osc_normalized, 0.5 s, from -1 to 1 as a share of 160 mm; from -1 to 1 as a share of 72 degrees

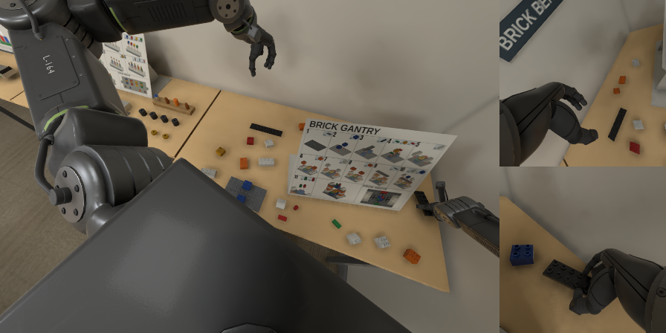R 633 -379 797, 23 22 -95, 53 -85 -7, 16, tips 14 19 91, 15 58 92, 5 37 54, -8 35 49, -18 34 44. L 511 310 1126, 0 0 -100, -98 18 0, 45, tips 12 -10 104, 20 -68 105, 5 -68 105, -8 -34 55, -18 -33 50. Base. Camera 105 40 1417, 38 29 -88, 61 -79 0

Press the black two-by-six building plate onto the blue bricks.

[-0.010, -0.005, 0.041, 0.000, 0.000, 0.000, 0.69, 0.000, 0.000, 0.000, 0.000, 0.000, 0.000, 0.000, 0.000, 0.000, 0.000, 0.000, 0.000, -0.002, -0.002, 0.006, 0.000, 0.000, 0.000, 0.000, 0.000, 0.000, -0.11, 0.000, 0.000, 0.000, 0.000, 0.000, 0.000, 0.000, 0.000, 0.000, 0.000, 0.000, 0.000, 0.000, 0.000, 0.000, 0.000, 0.000, 0.000]
